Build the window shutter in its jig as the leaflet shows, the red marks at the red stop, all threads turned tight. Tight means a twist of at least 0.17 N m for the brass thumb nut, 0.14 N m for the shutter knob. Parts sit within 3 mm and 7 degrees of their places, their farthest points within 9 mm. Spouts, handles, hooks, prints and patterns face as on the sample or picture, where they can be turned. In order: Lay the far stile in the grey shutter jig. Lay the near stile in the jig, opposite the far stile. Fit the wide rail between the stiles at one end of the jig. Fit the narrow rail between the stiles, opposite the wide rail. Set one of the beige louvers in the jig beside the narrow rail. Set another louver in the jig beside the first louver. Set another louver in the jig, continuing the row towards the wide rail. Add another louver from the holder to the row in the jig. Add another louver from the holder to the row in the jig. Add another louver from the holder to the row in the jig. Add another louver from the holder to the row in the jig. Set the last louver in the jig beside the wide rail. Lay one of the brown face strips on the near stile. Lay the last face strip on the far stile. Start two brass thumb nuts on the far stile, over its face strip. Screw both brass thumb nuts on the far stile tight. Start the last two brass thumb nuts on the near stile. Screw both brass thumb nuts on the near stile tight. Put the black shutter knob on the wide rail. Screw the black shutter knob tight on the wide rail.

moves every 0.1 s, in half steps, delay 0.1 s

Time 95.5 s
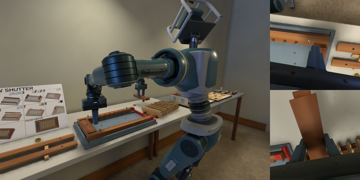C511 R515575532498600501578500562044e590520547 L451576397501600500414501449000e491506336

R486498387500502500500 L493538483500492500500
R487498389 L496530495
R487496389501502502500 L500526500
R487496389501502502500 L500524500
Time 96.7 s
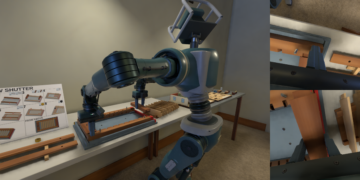C511 R511580472497600503580501559044e564528525 L449587392500600500418500443000e491506336

hold
hold
R496500499
hold
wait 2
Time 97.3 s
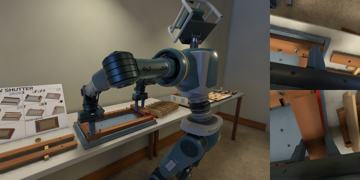C511 R510583472496600503580501560044e564529525 L449587392500600500418500443000e491506336

R492502500
hold
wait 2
R494506500
R492510500
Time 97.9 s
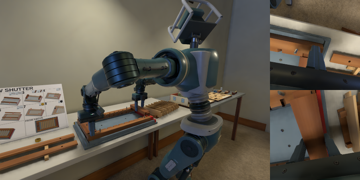C511 R510583472496600503580501560044e564529525 L449587392500600500418500443000e491506336

R494512500
R496510499
R497508497
R499504496
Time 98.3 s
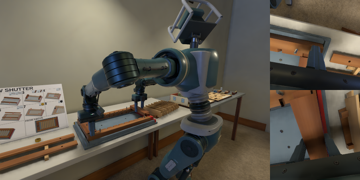C511 R509585472496600503580501560044e564530524 L449587392500600500418500443000e491506336

R499504496499500496500
R497506497496500495500
R495506497494500495500
R495506497495500497500
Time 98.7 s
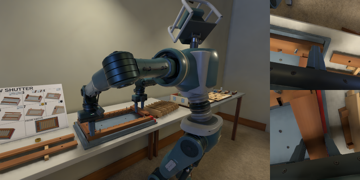C511 R510586472498600502581501559044e564530524 L449587392500600499418500443000e491506336

R496510499
R496516499
R496522499
R496526501
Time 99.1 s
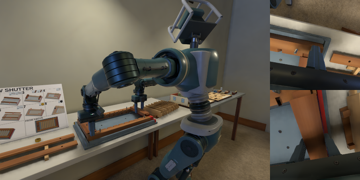C511 R510587472498600500580502559044e564531524 L449587392500600500418500443000e491506336

R496530499
R496528499
R496524499
R496522499
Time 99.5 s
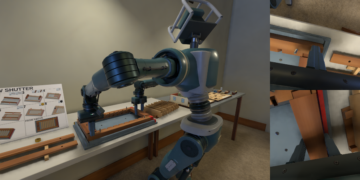C511 R510590472499600499580501559044e565533523 L449587392500600500418500443000e491506336

R496518499
hold
R496510499
R496504499
hold
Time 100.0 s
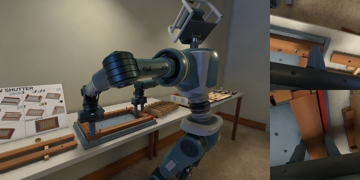C511 R510591472499600500580501559044e565533523 L449587392500600500418500443000e491506336

hold
R496504499500500500519 L500532500499500498520
hold
L503532503501500498500
hold
